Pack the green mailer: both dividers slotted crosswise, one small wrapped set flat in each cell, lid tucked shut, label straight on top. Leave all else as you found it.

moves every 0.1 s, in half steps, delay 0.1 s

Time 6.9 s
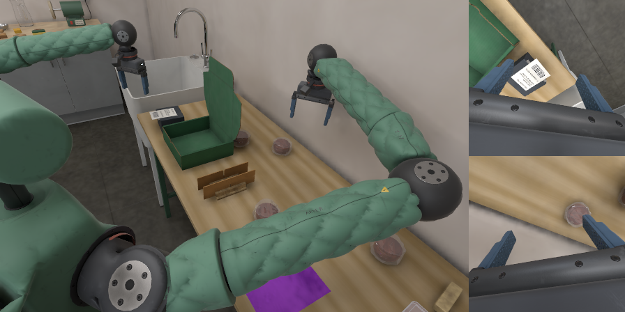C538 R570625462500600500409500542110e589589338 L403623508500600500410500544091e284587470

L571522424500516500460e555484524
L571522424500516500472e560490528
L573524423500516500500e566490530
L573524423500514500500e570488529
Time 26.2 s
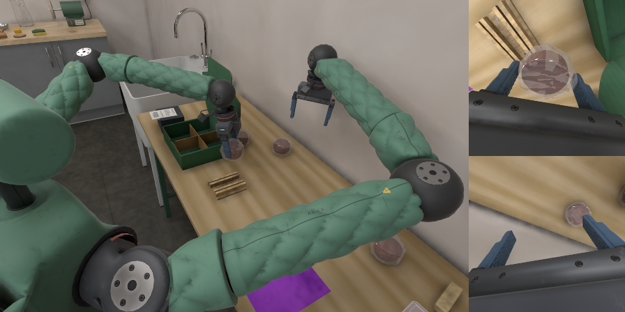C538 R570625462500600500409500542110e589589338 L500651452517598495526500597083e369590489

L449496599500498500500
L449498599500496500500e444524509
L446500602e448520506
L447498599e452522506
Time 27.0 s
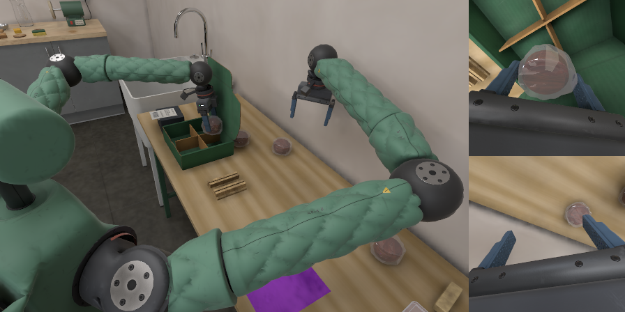C538 R570625462500600500409500542110e589589338 L479651495517598496523500597083e343597492

L465498564e489516503
L481498534
L493496510
hold
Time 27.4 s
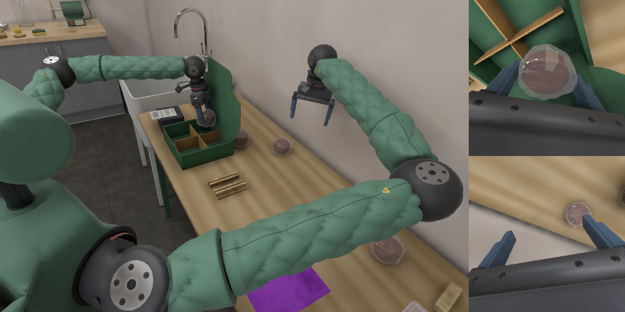C538 R570625462500600500409500542110e589589337 L472651509517598496522500598083e338599492

hold
L493516502
L487536506
L490554505
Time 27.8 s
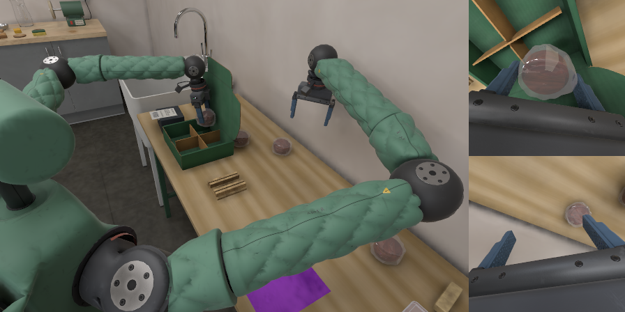C538 R570625462500600500409500542110e589589338 L472652509517599497522500598083e337600492

L495558503e510534507
L499554497e515528507
L499546497e513528506
L497538497e511528506
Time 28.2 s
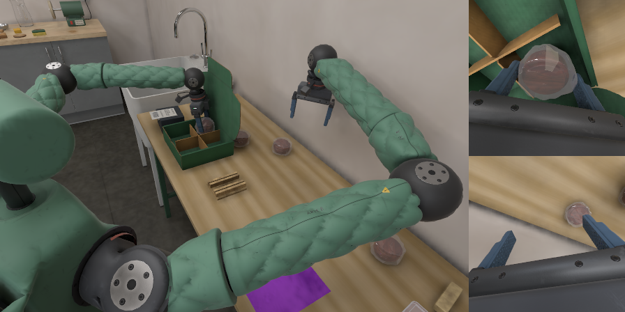C538 R570625462500600500409500542110e589589337 L471665510517599496522500598083e336605493

L496532499e509526505
L496518499e513518504
hold
hold
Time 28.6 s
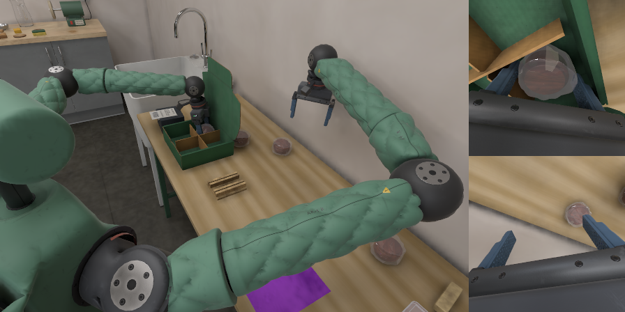C538 R570625462500600500409500542110e589589337 L471672510517598496522500598083e336608493

L498500499500500500510
L498500499500500500506
hold
hold
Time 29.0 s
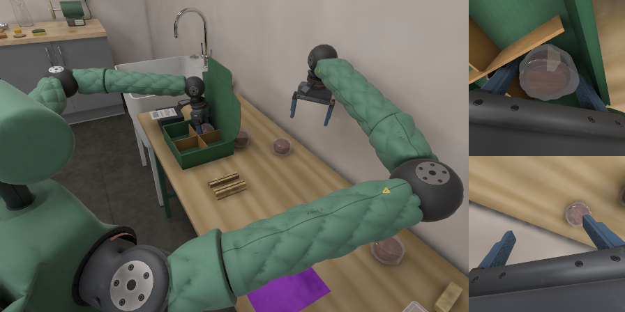C538 R570625462500600500409500542110e589589337 L471672510517599496522500598089e337609493

R496500501500500500492 L496492499
R488514517505498497500 L494470500
R480534536512494495500 L489444501
R470556553519490493500 L484418503e497472495
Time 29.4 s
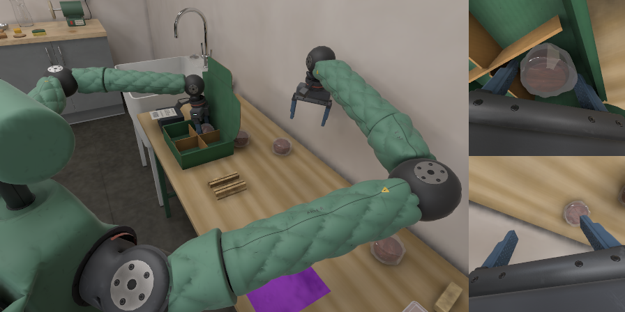C538 R569627464501600502409500541102e589589338 L471669510517599497522500598089e336608493

R466570567521490492500 L480404504e492466493
R463572570524490491500 L476400515499506497500e492470493
R463572570524490491500 L471408526496516494500e491482495
R466578567521490492500 L466414541494526492500
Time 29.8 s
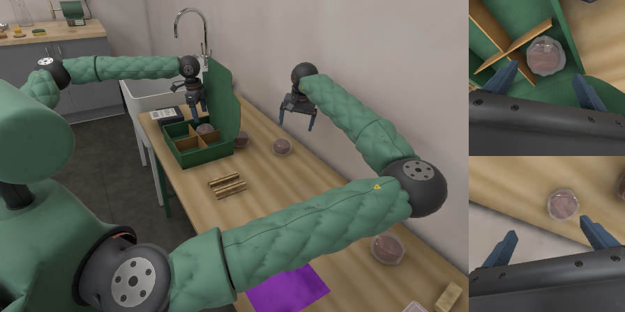C538 R562642478506598518406499534102e589594344 L467650512518598495525500597089e333600491

R470580560520490492500 L459422554495534490493
R480572538514494494500e497534535 L458426560493536489500
R489558515e497522522 L461426557493536489500
R495532503e497514516 L467424557494536487493
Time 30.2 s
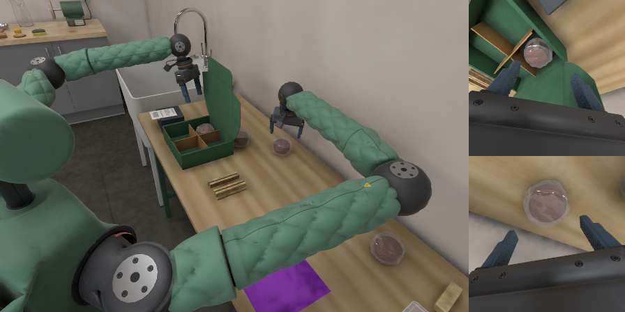C538 R557659489509595529404500529102e589601350 L459633524523596485548502588082e328599490

Re497512516 L473424557494538487500
L489420560494540487493
L505422563494540487500
L523426560493540489493e613488509
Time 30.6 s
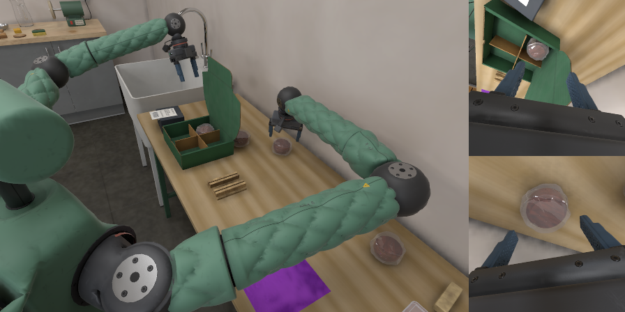C538 R557662489509595529404500529102e589602351 L455617537526593474570501571068e332598491

L535428553493538489500e631478504
L539438542495530490493e626478499
L530452531496522492500
L516472516499514496493
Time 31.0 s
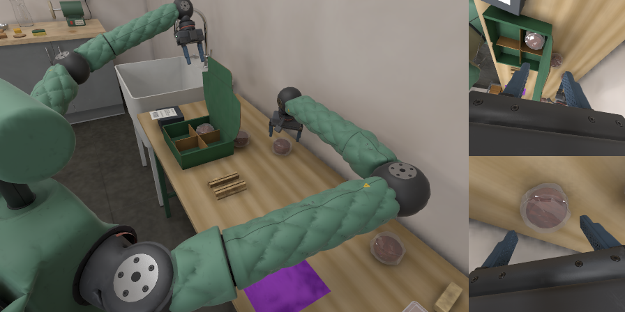C538 R557662489509595529404500529102e589602351 L462604548525589462586498551054e352594491

hold
L496498499502500501493
R496496499500498500500
L499498497500498500493
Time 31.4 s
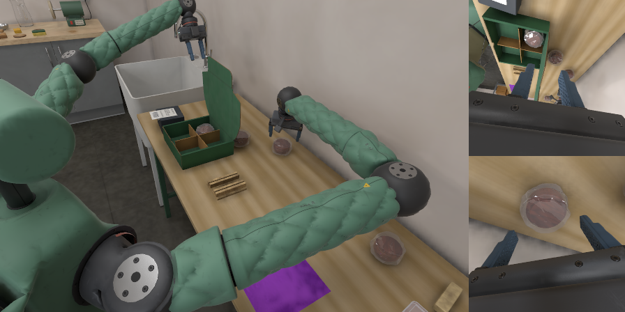C538 R557662489509595529404500529102e589602351 L463602549524589461588497548040e358592491

hold
L497498497500500500493
hold
L496496499
